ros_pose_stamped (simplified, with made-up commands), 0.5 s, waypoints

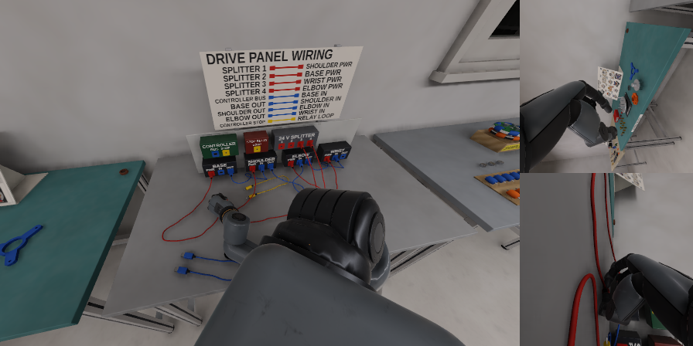R 423 -382 7, 25 -73 -63, 97 16 20, 1, tips 17 33 107, 25 57 109, 6 44 69, -13 40 61. L 517 392 286, 66 41 -64, -64 74 -19, 15, tips 17 -24 123, 25 -69 125, 6 -44 75, -13 -40 66. Base. Head -62 44. Camera 89 -71 597, 34 -63 -69, -88 -47 0
right_pose: {position: {x: 0.4227, y: -0.3816, z: 0.0071}, orientation: {x: 0.615, y: 0.660, z: -0.203, w: 0.380}}
right_gripper: {position: 0.0012}
right_thumb: {thumb_x: 0.0173, thumb_y: 0.0329, thumb_z: 0.1070}
right_index: {index_x: 0.0249, index_y: 0.0573, index_z: 0.1088}
right_middle: {middle_x: 0.0056, middle_y: 0.0439, middle_z: 0.0694}
right_ring: {ring_x: -0.0132, ring_y: 0.0401, ring_z: 0.0614}
left_pose: {position: {x: 0.5166, y: 0.3918, z: 0.2858}, orientation: {x: -0.351, y: 0.833, z: 0.066, w: 0.422}}
left_gripper: {position: 0.0151}
left_thumb: {thumb_x: 0.0171, thumb_y: -0.0245, thumb_z: 0.1232}
left_index: {index_x: 0.0255, index_y: -0.0686, index_z: 0.1249}
left_middle: {middle_x: 0.0056, middle_y: -0.0437, middle_z: 0.0749}
left_ring: {ring_x: -0.0131, ring_y: -0.0404, ring_z: 0.0662}
base: {forward: 0.0000, left: 0.0000, turn_left: 0.000}
head: {pan: -1.076, tilt: 0.769}

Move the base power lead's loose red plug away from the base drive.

right_pose: {position: {x: 0.4232, y: -0.3820, z: 0.0182}, orientation: {x: 0.615, y: 0.661, z: -0.204, w: 0.379}}
right_gripper: {position: 0.0009}
right_thumb: {thumb_x: 0.0183, thumb_y: 0.0394, thumb_z: 0.1045}
right_index: {index_x: 0.0249, index_y: 0.0508, index_z: 0.1053}
right_middle: {middle_x: 0.0056, middle_y: 0.0440, middle_z: 0.0645}
right_ring: {ring_x: -0.0132, ring_y: 0.0411, ring_z: 0.0572}
left_pose: {position: {x: 0.5166, y: 0.3912, z: 0.2852}, orientation: {x: -0.353, y: 0.833, z: 0.069, w: 0.421}}
left_gripper: {position: 0.0155}
left_thumb: {thumb_x: 0.0162, thumb_y: -0.0246, thumb_z: 0.1233}
left_index: {index_x: 0.0251, index_y: -0.0686, index_z: 0.1249}
left_middle: {middle_x: 0.0056, middle_y: -0.0440, middle_z: 0.0734}
left_ring: {ring_x: -0.0132, ring_y: -0.0407, ring_z: 0.0666}
